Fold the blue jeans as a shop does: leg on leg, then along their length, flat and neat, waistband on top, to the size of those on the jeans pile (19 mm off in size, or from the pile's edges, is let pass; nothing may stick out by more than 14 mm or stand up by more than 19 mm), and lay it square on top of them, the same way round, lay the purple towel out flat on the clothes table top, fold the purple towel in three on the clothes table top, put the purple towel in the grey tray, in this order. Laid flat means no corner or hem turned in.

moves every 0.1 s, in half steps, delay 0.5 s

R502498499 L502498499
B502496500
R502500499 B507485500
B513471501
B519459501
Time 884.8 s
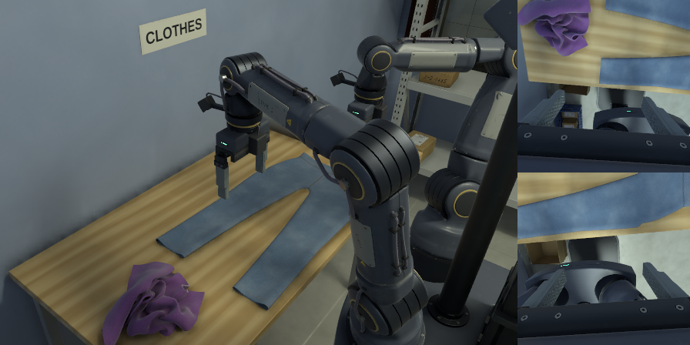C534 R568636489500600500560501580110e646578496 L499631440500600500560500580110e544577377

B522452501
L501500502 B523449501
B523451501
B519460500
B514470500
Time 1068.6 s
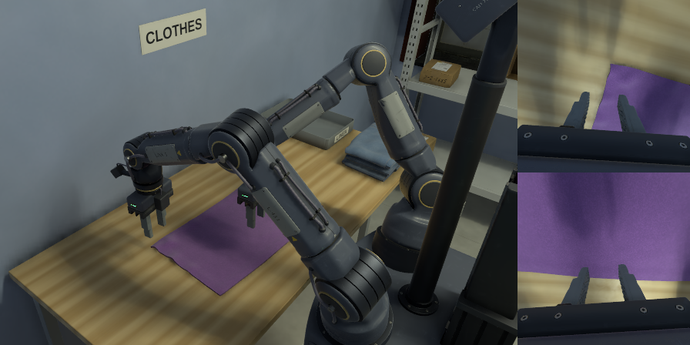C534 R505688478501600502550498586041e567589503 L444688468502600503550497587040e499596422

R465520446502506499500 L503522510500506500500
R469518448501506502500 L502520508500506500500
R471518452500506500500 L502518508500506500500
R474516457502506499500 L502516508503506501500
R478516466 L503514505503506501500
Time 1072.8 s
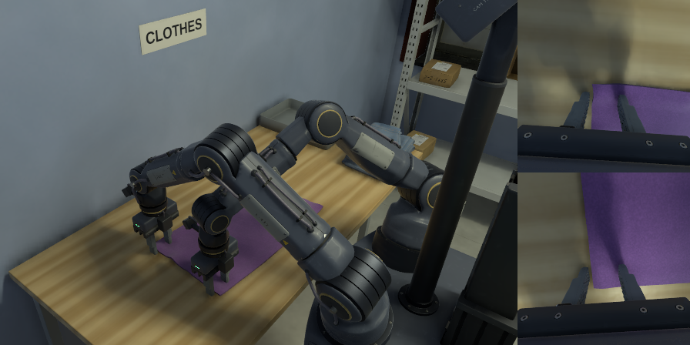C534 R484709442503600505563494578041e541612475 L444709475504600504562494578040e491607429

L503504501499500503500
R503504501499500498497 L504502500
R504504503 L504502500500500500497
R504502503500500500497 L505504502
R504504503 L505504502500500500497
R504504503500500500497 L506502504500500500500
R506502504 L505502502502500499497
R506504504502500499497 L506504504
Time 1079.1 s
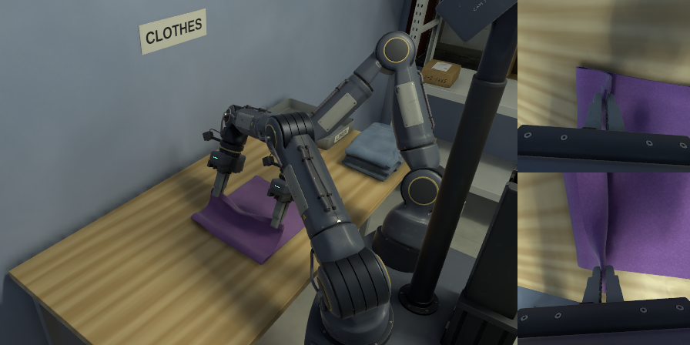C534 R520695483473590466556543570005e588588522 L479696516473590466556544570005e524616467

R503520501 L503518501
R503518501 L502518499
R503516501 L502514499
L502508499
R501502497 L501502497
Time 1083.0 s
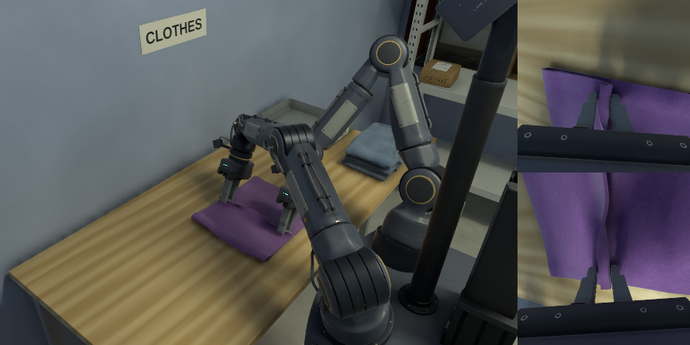C534 R526705491474591468557541571020e588591528 L485705524474591468557541571019e526627473

R505486504512500492500 L506486504510500493500
R504478503512500492500 L503478501510500493500
R503472501510500493500 L502472499510500493500
R502472499507500492504 L502470499510500493504
R502474499509500491500 L502474499510500493500
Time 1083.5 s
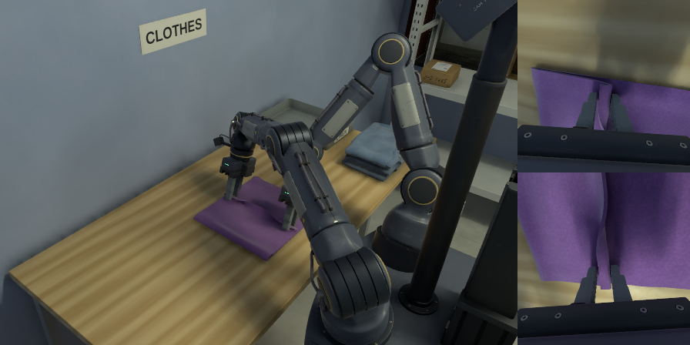C534 R530705496482596478560529575019e587588522 L488706529482596477560529575019e524625472

R500480496510500493511 L498480496508500494511
R496484493508500494500 L496482493507500492500
R495486489506500495506 L495484491508500494512
R494490488506500495500 L492488488506500495500
R494492488507500496505 L492490488504500495505
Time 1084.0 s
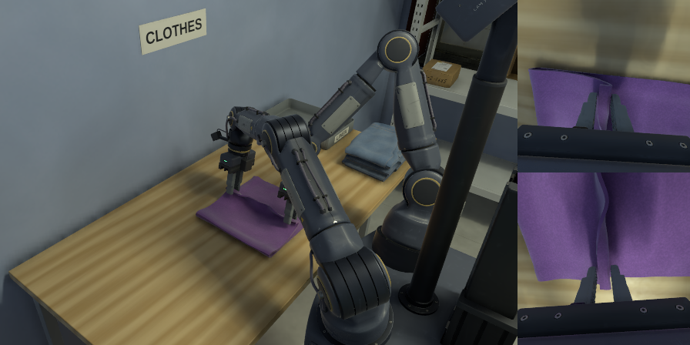C534 R531700497489598486561518577020e589584516 L489700530488598486562518577019e522619467

R494492488505500497500 L492492488504500495500
R495494491504500498500 L495494491505500497500
hold
L501498497
hold
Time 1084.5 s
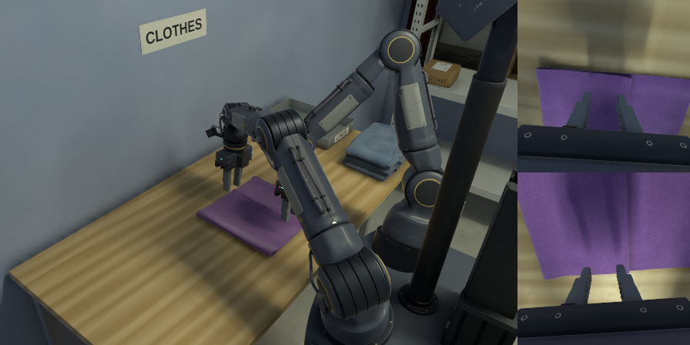C534 R530696495495600493562509578035e587583512 L488696528494600493562509578036e518614463

hold
R506502504 L505502504
R512506510501500497500 L511504512
R514510515 L516508519
R515512517 L516512519501500497500
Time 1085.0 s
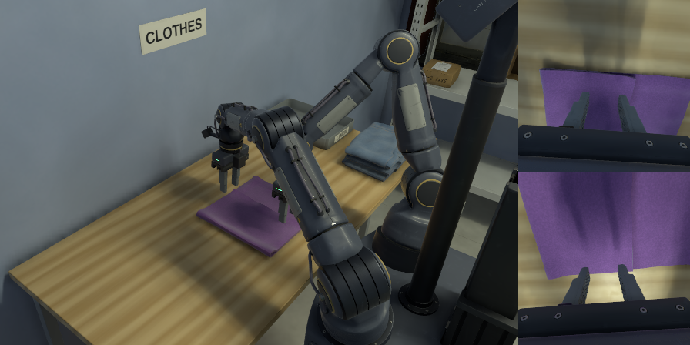C534 R528695494496600496562505578040e586582510 L487695527496600496563505578041e517611460

R515514517502500499500 L515514517
R514516513 L512518514504500498500
R512520510501500497500 L511520512
R508522507 L507522505
R505522504502500499500 L506524504
R504522500 L503522501
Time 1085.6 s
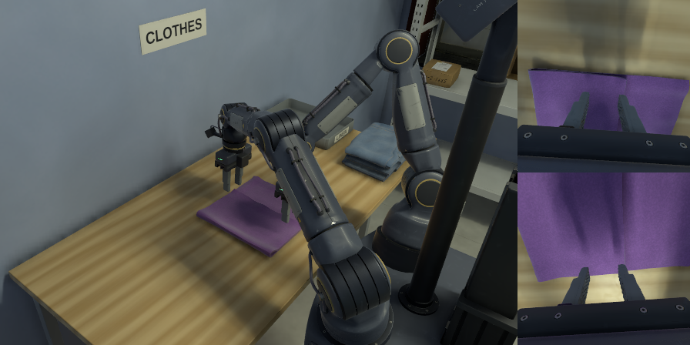C534 R531697497497600496562505578040e586583511 L489697531497600496562505578041e518615463

R502520499 L502520499
R502518499 L501518497
L501510497
R501502497
hold
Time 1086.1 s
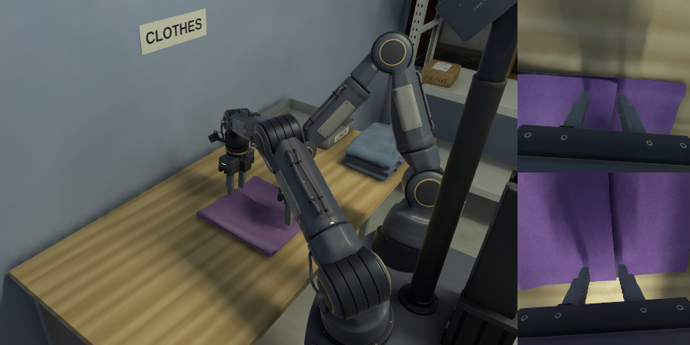C534 R533703500499600497562503578040e583584512 L492703534498600498563503578041e518618465

hold
hold
R501500497 L499500498
R501502497 L499502498
R501504497 L501504497
L502504499
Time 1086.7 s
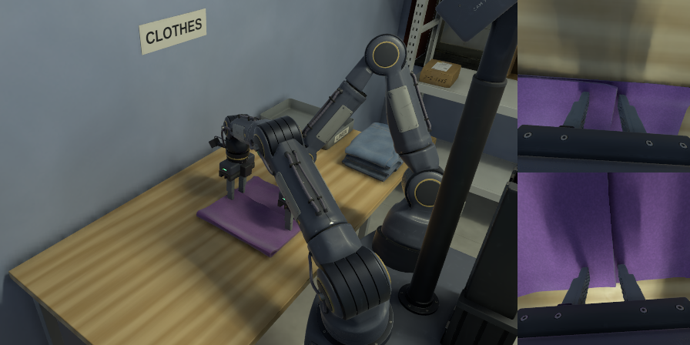C534 R534707500499600498562503578040e580586512 L492707534498600498562503578041e518620466

R502502499 L502504499
R502504499 L501502497
L501502497500500500497
R501502497 L501502497500500500490
R501502497 L501500497500500500490
L501500497502500499490
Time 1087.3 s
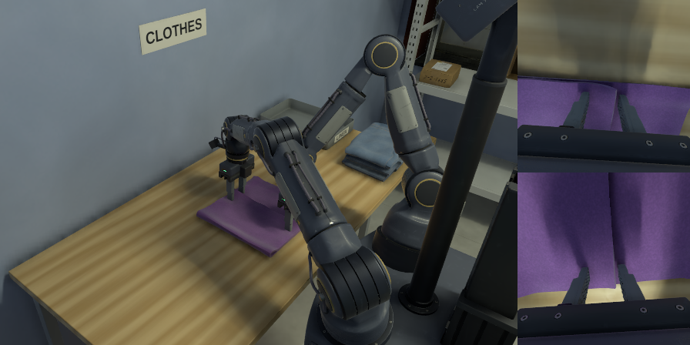C534 R534707500499600498562503578040e580586512 L492708534498600498562503578041e518620466

hold
L502500499500500500509
hold
hold
hold
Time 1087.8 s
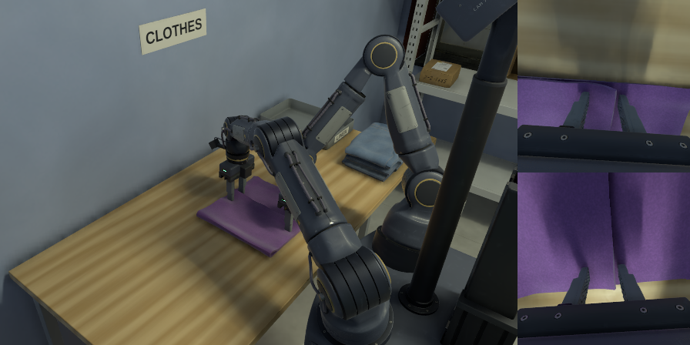C534 R534708500499600498562503578040e579586513 L492708534498600497562503578037e518621467

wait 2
R502502499502500499497 L501502497502498499497
hold
R501502497 L498500496501500497500
R498502496500500500508 L497500495499500498496
R497502495 L497502495500500500497
R497500495500500500497 L499502494
